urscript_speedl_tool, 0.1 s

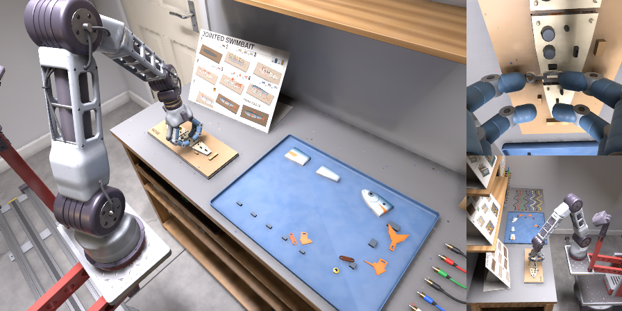R -230 759 815, 16 97 -16, 72 0 70, 31, tips 18 -25 131, 18 22 131, -18 16 129, -18 -16 129. Base. Camera 806, -7 72 69, 100 9 0

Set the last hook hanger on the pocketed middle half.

speedl(in_tool([0.005, 0.001, 0.005, 0.01, 0.03, 0.01]), a=5)
rq_move(222)
set_thumb([0.000, -0.009, 0.005])
set_index([0.000, 0.000, 0.000])
set_middle([0.000, 0.000, 0.000])
set_ring([0.000, 0.000, 0.000])
set_base([0.000, 0.000, 0.00])
